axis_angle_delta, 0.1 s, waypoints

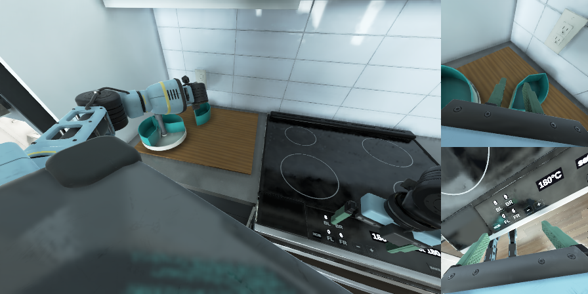R 380 -207 1015, 0 0 -100, 0 -100 0, 110. L 614 550 1055, 47 67 -58, 83 -56 2, 35. Base. Head 32 45. Camera 92 43 1438, 60 37 -71, 53 -85 0

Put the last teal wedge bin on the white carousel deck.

right position: 0.0 0.0 0.0; rotation: -0.95 0.17 0.25 0.1
left position: 6.3 -3.2 -0.5; rotation: 0.02 -0.01 -1.00 20.9
base: 0.1 0.0 0.0
head: -0.1 0.0
